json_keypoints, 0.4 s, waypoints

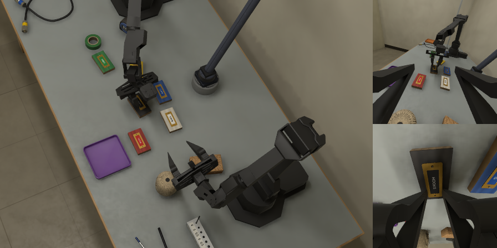R 266 -1 35, -5 35 -93, -100 -10 1, 23. L 277 282 208, 6 -98 -17, -98 -9 17, 66. Camera 692 787 1603, -30 -36 -88, -88 46 11
{"right": {"points": [271.6, -43.3, 147.6, 287.5, 1.2, 35.2, 244.6, -3.0, 35.7]}, "left": {"points": [269.6, 399.8, 228.3, 234.7, 277.8, 215.6, 319.2, 285.5, 201.4]}}

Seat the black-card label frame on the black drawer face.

{"right": {"points": [271.5, -41.2, 141.3, 285.5, 3.6, 29.0, 245.0, -0.1, 29.8]}, "left": {"points": [269.1, 399.7, 228.2, 234.5, 277.6, 215.6, 319.0, 285.4, 201.5]}}
